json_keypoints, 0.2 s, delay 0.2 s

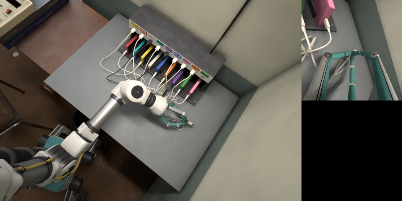R 414 -615 41, 3 -84 -55, -85 -30 42, 0, tips 0 -6 199, 3 2 197, -5 5 200. Base. Camera 180 -464 841, 32 3 -95, 33 -94 8
{"arm": {"points": [410.5, -514.3, 106.6, 422.3, -611.6, 36.7, 405.2, -617.7, 45.2], "thumb": [0.0, -5.6, 199.4], "index": [3.4, 1.5, 197.1], "middle": [-5.4, 5.2, 200.0]}, "base": [0.0, 0.0, 0.000]}

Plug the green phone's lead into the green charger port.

{"arm": {"points": [396.2, -513.5, 125.9, 421.4, -610.0, 58.5, 404.0, -617.2, 65.2], "thumb": [0.0, 1.4, 197.1], "index": [-0.7, -0.8, 195.6], "middle": [4.7, -2.8, 194.9]}, "base": [0.0, -0.1, 0.000]}
